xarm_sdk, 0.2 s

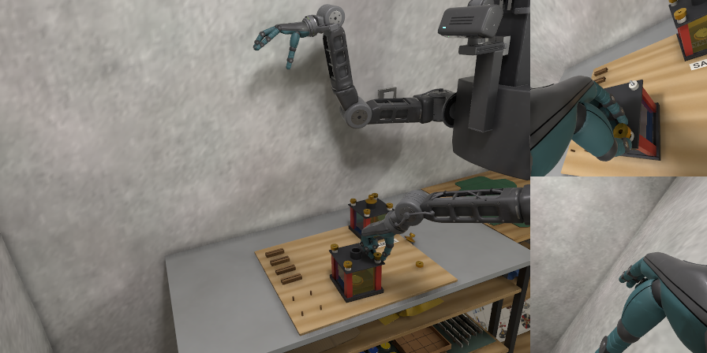R 667 -286 709, 59 -6 -80, 80 -7 59, 96, tips 15 -12 123, 21 106 124, 4 106 125, -13 107 122. L 525 82 147, 1 1 -100, -44 90 0, 16, tips 16 -30 124, 24 -62 125, 5 -61 125, -10 -43 56. Base. Camera 1069 879 830, -25 -88 -39, -94 31 -10
right.set_servo_cartesian([666.5, -286.0, 709.0, 143.6, 0.3, 85.1])
right.set_gripper_position(850)
right.move_thumb(14.9, -12.0, 123.1)
right.move_index(21.1, 105.7, 124.2)
right.move_middle(3.9, 106.3, 125.3)
right.move_ring(-12.6, 106.7, 121.6)
left.set_servo_cartesian([524.6, 82.0, 146.6, 179.8, 0.9, -153.7])
left.set_gripper_position(145)
left.move_thumb(16.4, -30.1, 123.9)
left.move_index(24.1, -62.4, 125.4)
left.move_middle(5.5, -60.6, 124.7)
left.move_ring(-10.1, -43.0, 55.8)
base.move(0.0, 0.0, 0.0)

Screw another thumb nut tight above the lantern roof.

right.set_servo_cartesian([666.1, -286.1, 709.2, 143.6, 0.3, 85.1])
left.set_servo_cartesian([524.5, 81.7, 145.5, 180.0, 0.8, -170.2])
left.set_gripper_position(17)
left.move_thumb(17.7, -45.9, 118.9)
left.move_index(22.2, -54.3, 122.3)
left.move_middle(5.5, -53.5, 121.8)
left.move_ring(-10.1, -43.1, 55.8)
base.move(0.1, 0.0, 0.0)
